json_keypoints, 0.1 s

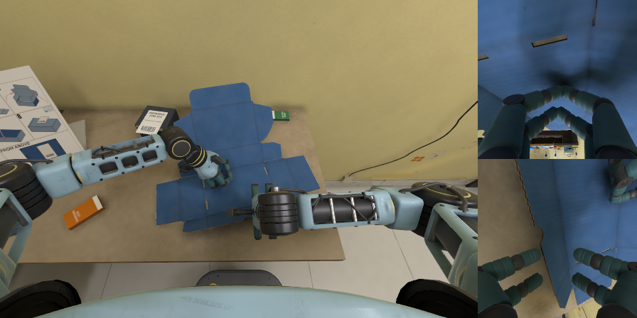R 317 -63 56, 35 2 -94, 93 4 35, 36, tips 19 -26 111, 19 26 111, -19 27 111, -19 -27 111. L 436 43 23, 1 -50 -87, 100 -1 2, 0, tips 17 9 127, 19 1 121, -19 -5 127, -19 5 127. Base. Head 0 56. Camera 124 0 601, 56 0 -83, 0 -100 0
{"right": {"points": [274.4, -65.5, 168.1, 290.7, -64.0, 46.0, 342.7, -61.7, 65.7], "thumb": [18.6, -25.6, 110.5], "index": [18.6, 26.3, 111.0], "middle": [-18.6, 26.5, 111.1], "ring": [-18.6, -26.5, 111.1]}, "left": {"points": [434.9, 102.9, 126.8, 446.1, 42.7, 23.1, 426.1, 42.9, 22.8], "thumb": [16.6, 8.8, 127.3], "index": [18.6, 1.3, 120.7], "middle": [-18.6, -4.8, 126.6], "ring": [-18.6, 4.6, 126.6]}, "base": [0.0, 0.0, 0.000], "head": [-0.002, 0.976]}

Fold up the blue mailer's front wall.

{"right": {"points": [254.5, -76.7, 151.4, 288.8, -68.7, 33.9, 332.5, -59.4, 58.3], "thumb": [18.6, -22.6, 109.5], "index": [18.6, 23.3, 109.0], "middle": [-18.6, 23.5, 109.1], "ring": [-18.6, -23.5, 109.1]}, "left": {"points": [433.5, 103.1, 121.6, 443.5, 43.0, 17.7, 423.5, 43.2, 17.6], "thumb": [18.6, -9.2, 117.1], "index": [18.6, 18.4, 106.7], "middle": [-18.6, 23.1, 103.7], "ring": [-18.6, -23.3, 103.6]}}
